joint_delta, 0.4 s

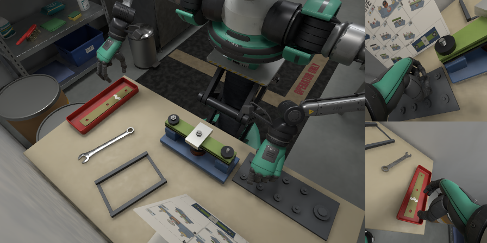R joints 115 102 -104 140 -119 70 -127, 402 -339 953, -1 1 -100, 98 -20 -1, 54, tips 15 12 125, 24 81 125, 7 81 125, -10 40 66, -22 39 60. L joints 120 85 -126 138 45 -64 72, 425 267 883, 0 0 -100, -99 -13 0, 4, tips 18 -32 106, 19 -60 108, 6 -43 67, -10 -40 60, -21 -40 54. Torso joints 226. Base. Camera 772 282 1542, -46 -38 -80, -60 80 -3

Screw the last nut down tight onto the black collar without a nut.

R500500500500500500500499t500501500i500500500m500500500r500500499l500500500 L524409561510566328693496t501492496i502510495m500500497r500499498l500500498 B500500500
